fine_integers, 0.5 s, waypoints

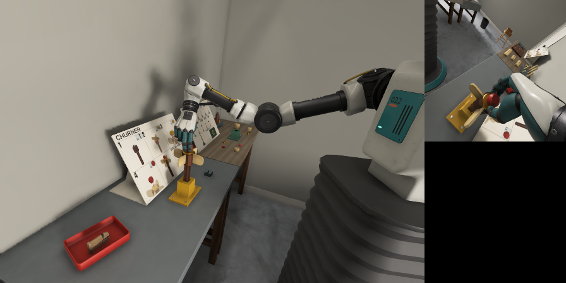R 591 -238 234, 0 0 -100, 3 100 0, 24, tips 15 27 124, 24 67 125, 7 66 125, -10 40 62, -21 39 56. Base. Camera 474 472 563, 3 -92 -38, -99 -8 11
59121,-23793,23447,438,31389,-48,2446,1457,2665,12365,2356,6669,12510,668,6554,12506,-972,4038,6221,-2069,3943,5626,0,0,0

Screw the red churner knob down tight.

59015,-23850,23402,13054,28596,-50,984,1790,4351,11969,2256,5783,12313,629,5751,12211,-961,4129,5647,-2104,4075,5206,-15,-12,1
